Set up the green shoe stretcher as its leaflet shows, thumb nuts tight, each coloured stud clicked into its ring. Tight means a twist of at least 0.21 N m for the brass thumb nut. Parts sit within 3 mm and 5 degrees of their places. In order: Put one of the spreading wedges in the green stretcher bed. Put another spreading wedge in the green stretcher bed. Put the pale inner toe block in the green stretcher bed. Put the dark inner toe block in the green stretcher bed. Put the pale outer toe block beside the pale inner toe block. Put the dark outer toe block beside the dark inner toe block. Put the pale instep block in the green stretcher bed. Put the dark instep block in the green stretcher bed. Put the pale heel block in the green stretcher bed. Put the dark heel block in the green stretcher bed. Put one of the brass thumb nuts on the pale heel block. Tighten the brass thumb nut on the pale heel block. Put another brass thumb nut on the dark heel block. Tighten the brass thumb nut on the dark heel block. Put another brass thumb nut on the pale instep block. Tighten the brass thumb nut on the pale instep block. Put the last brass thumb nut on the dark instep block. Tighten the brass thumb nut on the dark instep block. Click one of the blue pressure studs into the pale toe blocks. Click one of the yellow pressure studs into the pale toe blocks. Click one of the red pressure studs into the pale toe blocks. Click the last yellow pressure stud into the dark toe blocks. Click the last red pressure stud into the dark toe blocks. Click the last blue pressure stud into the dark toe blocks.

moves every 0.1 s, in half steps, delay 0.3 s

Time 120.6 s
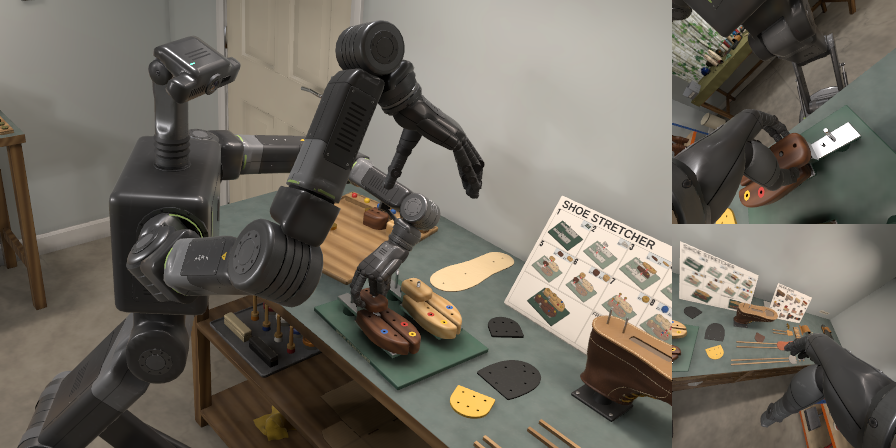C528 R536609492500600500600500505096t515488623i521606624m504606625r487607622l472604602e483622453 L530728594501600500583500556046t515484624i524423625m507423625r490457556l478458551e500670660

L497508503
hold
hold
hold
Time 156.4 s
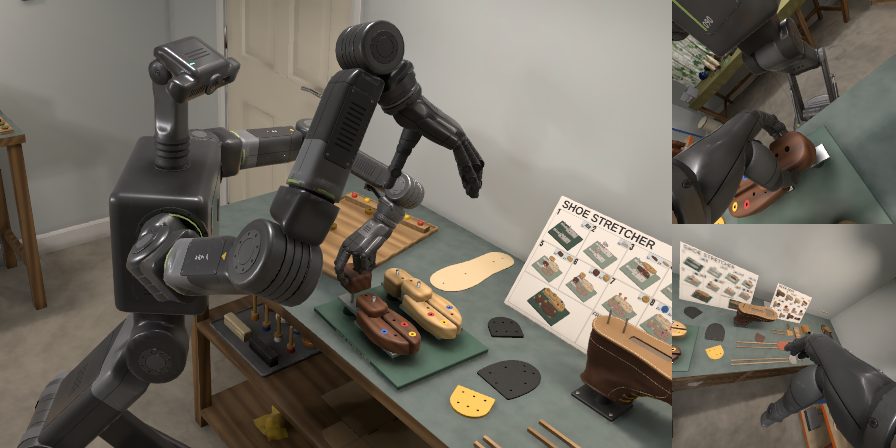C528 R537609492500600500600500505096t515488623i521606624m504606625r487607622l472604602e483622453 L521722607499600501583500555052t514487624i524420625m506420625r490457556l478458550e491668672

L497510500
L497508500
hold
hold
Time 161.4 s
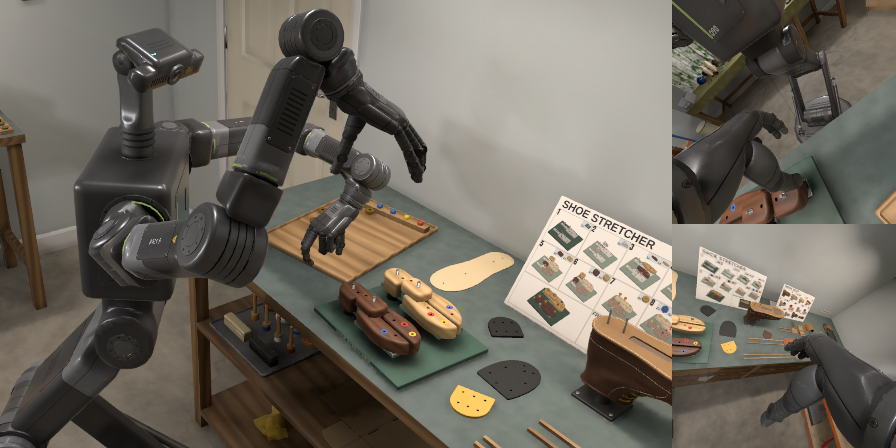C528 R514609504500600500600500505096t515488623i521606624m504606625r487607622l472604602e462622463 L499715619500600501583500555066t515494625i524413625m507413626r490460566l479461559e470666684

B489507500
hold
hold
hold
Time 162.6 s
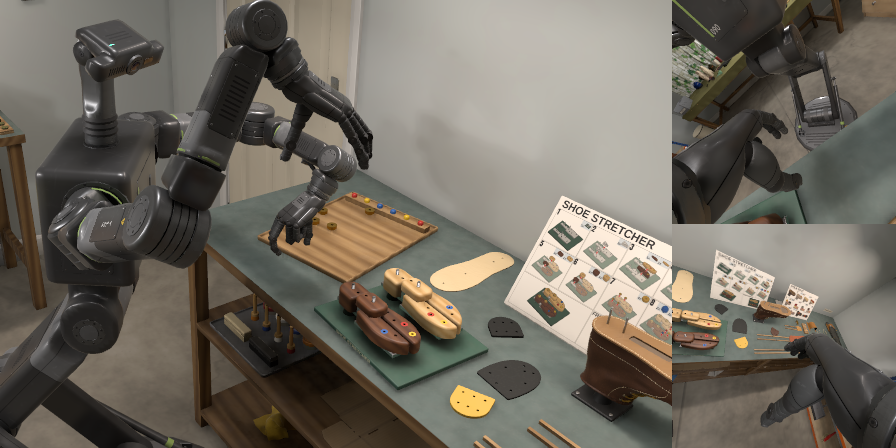C528 R498609512500600500600500505096t515488623i521606624m504606625r487607622l472604602e445622472 L483716627499600501584500555066t515494625i524413625m507413626r490460566l479461559e454666692

L504496552500460500500t500493500i500508500m500507500
L508496579498442499500t500489500i500512500m500512500
L511496588498432499500t500489500i500512500m500512500
L511496594500426500500t500490500i500505500m500506500e411488569
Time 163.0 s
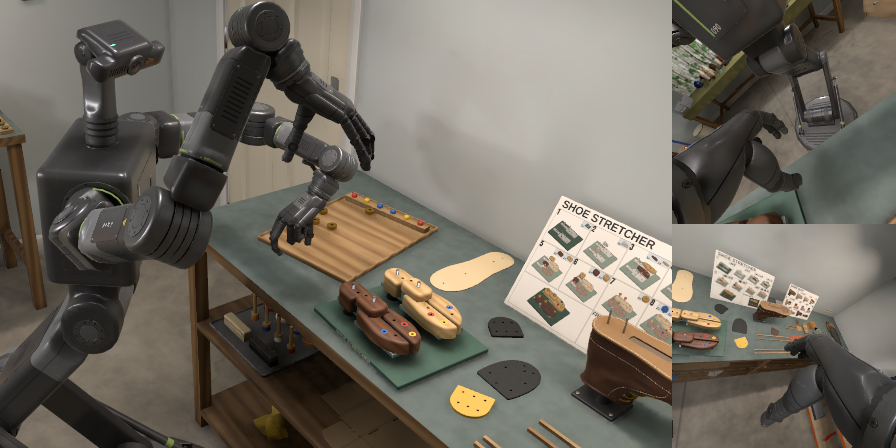C528 R499610512500600500600500505096t515488623i521606624m504606625r487607622l472604602e445622472 L484716628499600501581500558066t515494625i524413625m507413626r490460566l479461559e453666694

L511496594500424500500t500497500i500505500m500505500
L511496594500426500500t500497500
L511496594500426500500t500499500i500501500
L511496594501426498500t500492498i499504499m499505498r500500499l500500499
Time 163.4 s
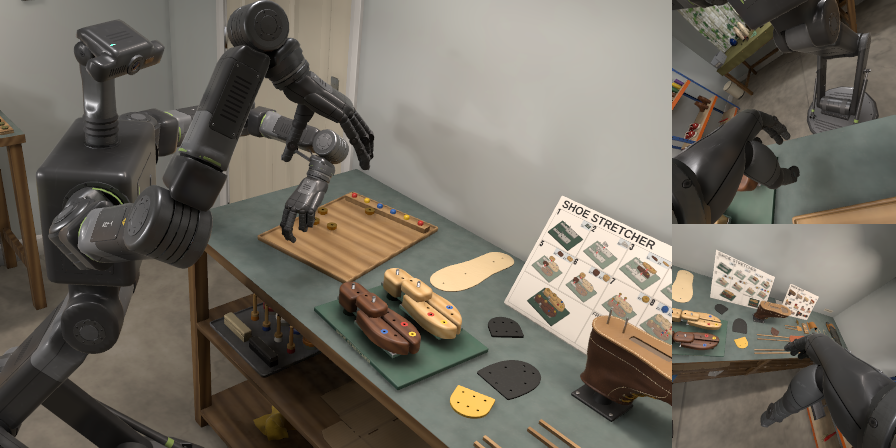C528 R498609512500600500600500505096t515488623i521606624m504606625r487607622l472604602e445622472 L486715645499600500548501588041t515482625i524426625m507425626r490460566l479461559e438665707

L511496594500424497500t500498500i500501500m500501500r500499500l500500501
L511496594501426498500i500500501m500499500
L513496595501426498500i500498501r500500501
L513494593501426498500i500499500
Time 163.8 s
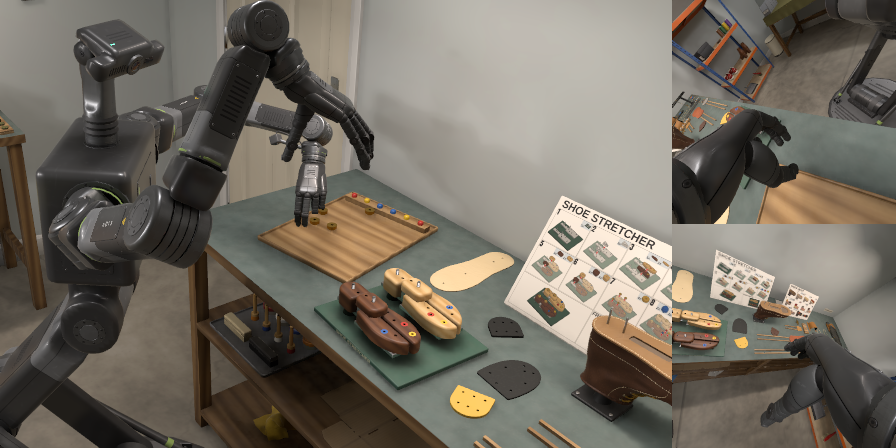C528 R498609512500600500600500505096t515488623i521606624m504606625r487607622l472604602e445622472 L489715664499600499498500600034t515478624i524428625m506429625r490460566l479461559e421663716

L513494593500424500500
L514496591500426500500
L514496594501426498500
L513496593501426498500
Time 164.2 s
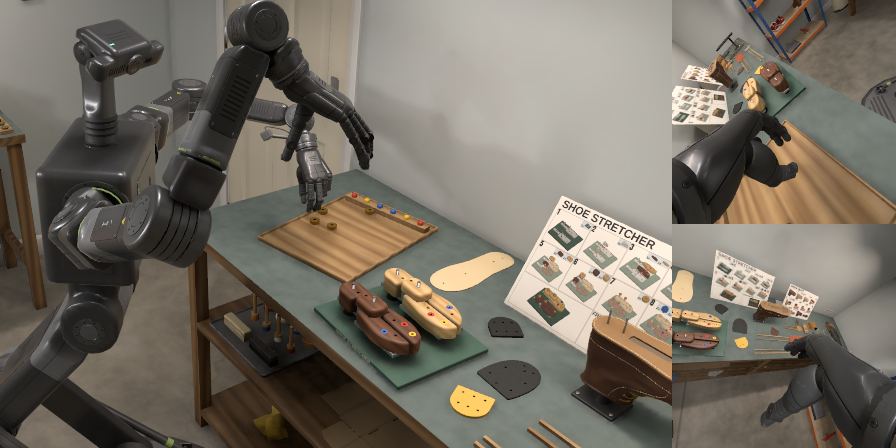C528 R498609512500600500600500505096t515488623i521606624m504606625r487607622l472604602e445622472 L491714685500600499443501582034t515478625i524428626m506428625r490460566l478461560e404661721

L513496593501426498500
L514498591500426500500
L514500591500424500500
L514506591502424501500
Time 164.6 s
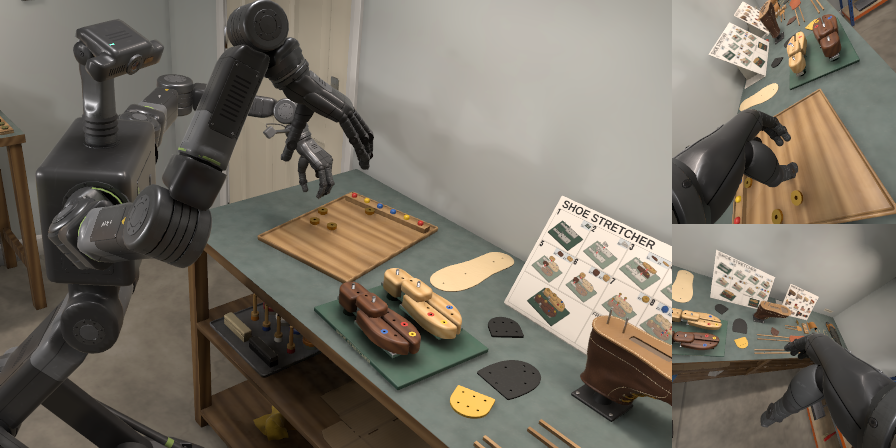C528 R498609512500600500600500505096t515488623i521606624m504606625r487607622l472604602e445622472 L494714702500600499413501549034t515478625i524428625m506428625r490460567l478461560e397660722

L514516594503424500500
L514530594503424500500
L515546589500426500500
L512570577500436500500
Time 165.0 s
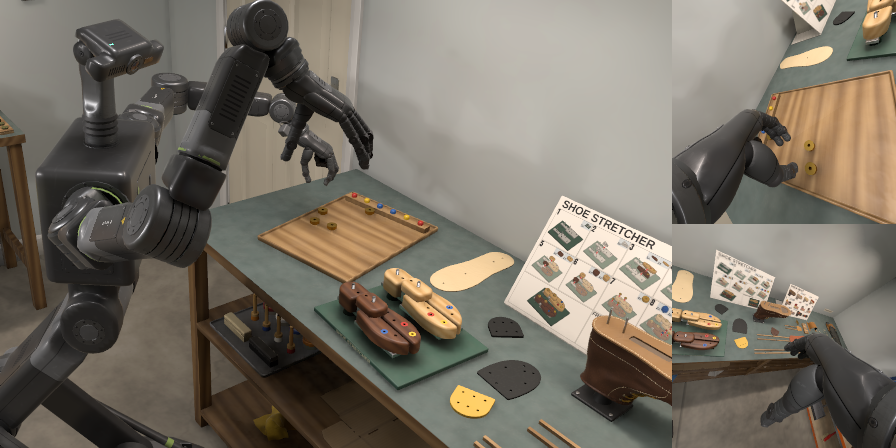C528 R498609512500600500600500505096t515488623i521606624m504606625r487607622l472604602e445622472 L497715723500600499400500494034t515478625i524428625m506428625r490460567l478461560e395659722

L509588562502448501500e547512496
L505588538502468501500e541514494
L505568517503484500500
L500542503
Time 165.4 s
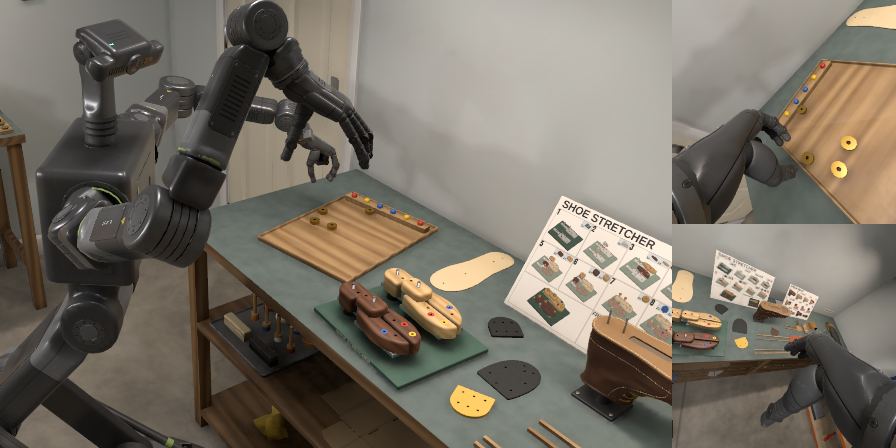C528 R498609512500600500600500505096t515488623i521606624m504606625r487607622l472604602e445622472 L499723739501600499412500453034t515478625i524428625m506428625r490460567l478461560e400661721

hold
L500500497500500500500
hold
hold
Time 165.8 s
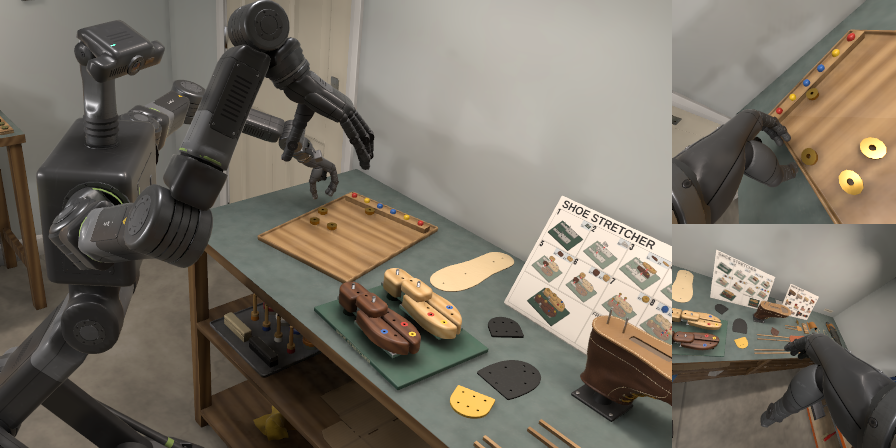C528 R498609512500600500600500505096t515488623i521606624m504606625r487607622l472604602e445622473 L500738744500600500420500440034t515478625i524428625m506428625r490460567l478461560e406664720

L500502487
L502510478500498500500
L504520473500496500500
L504526475
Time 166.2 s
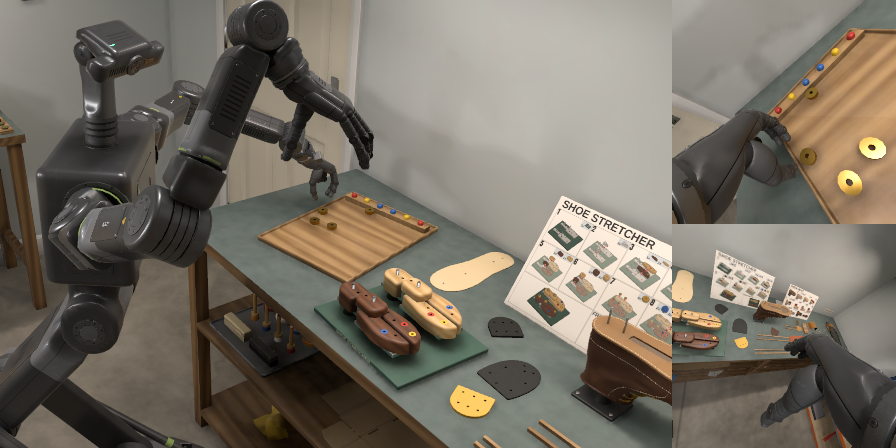C528 R498609512500600500600500505096t515488623i521606624m504606625r487607622l472604602e445622473 L500738744500600500420500440034t515478625i524428625m506428625r490460567l478461560e406664720

L501530483
L499532492
L498528499
L498520499
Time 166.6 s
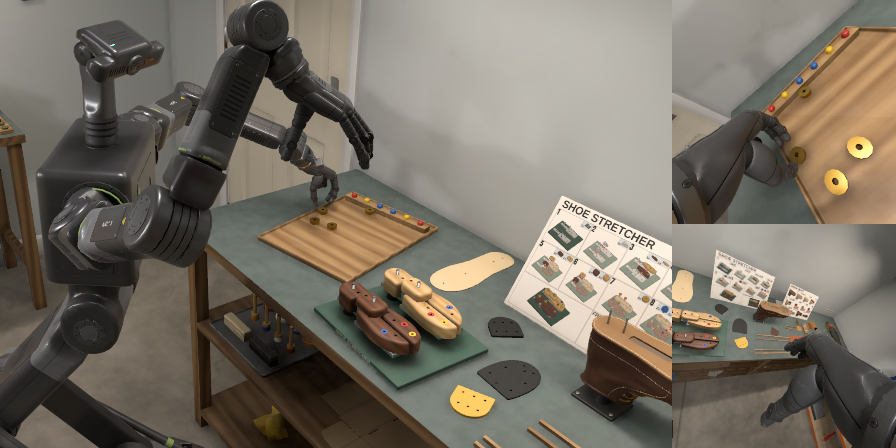C528 R498609512500600500600500505096t515488623i521606624m504606625r487607622l472604602e445622473 L501742740500600500421500438034t515478625i524428625m506428625r490460567l478461560e408665720

L500510497
hold
hold
hold
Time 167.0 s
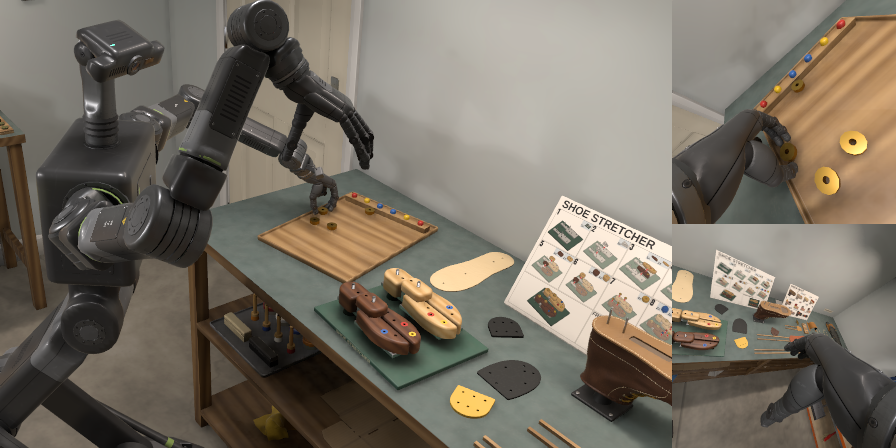C528 R498609512500600500600500505096t515488623i521606624m504606625r487607622l472604602e445622473 L501748739500600500421500438034t515478625i524428625m506428625r490460567l478461560e409667719

hold
Lt500494500i500505500m500505500
L500498500
Lt500494500i500505500m500505500
L500498500t500495500i500505500m500505500
Lt500499500i500506500m500505500
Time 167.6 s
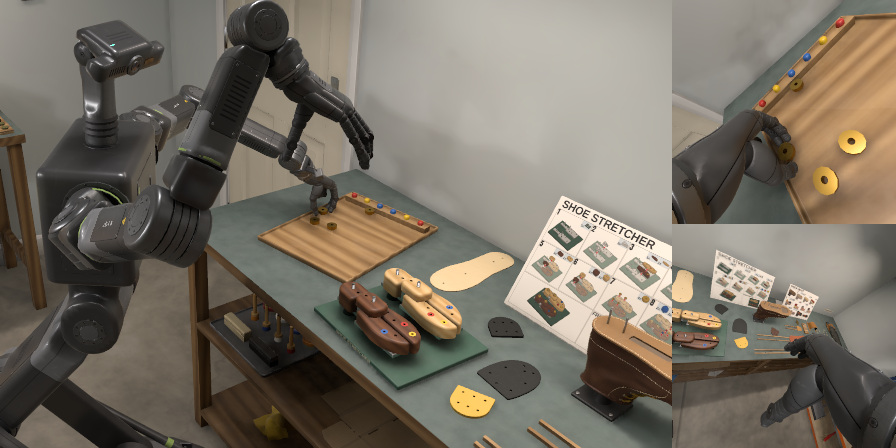C528 R498609512500600500600500505096t515488623i521606624m504606625r487607622l472604602e445622473 L501749739500600500421500438030t515476625i524431626m506430625r490460567l478461560e410667719

Lt500495498i500502499m500502499r500500499l501500499
Lt501487496i499504498m500504497r500500497l501499498
Lt502478493i499507497m499507496l501500497
L498482499i499509497m499509496r500500497
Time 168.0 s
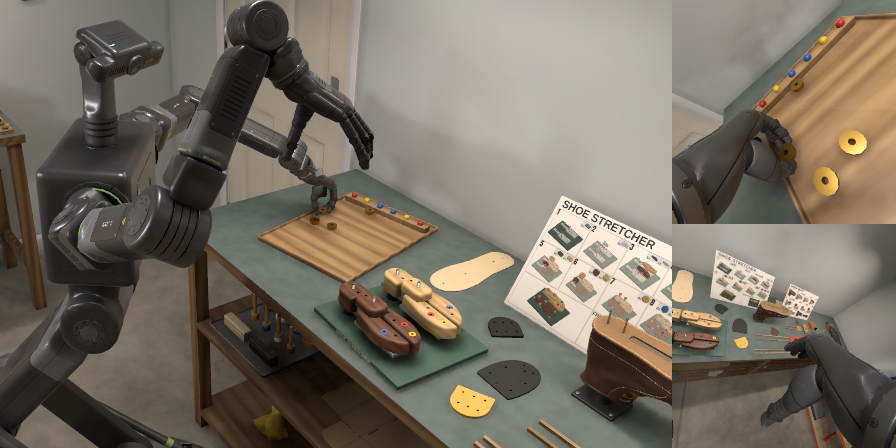C528 R498609512500600500600500505096t515488623i521606624m504606625r487607622l472604602e445622473 L501749739500600500421500438024t515474625i524435626m507435626r490460566l478461560e410667719

L500456497i499510497r500500497l500500497
L503424490502498501500r500500497
L508398478i498510497m500508497r500500497l501499498
L514386460500496500500r500500497l501499498
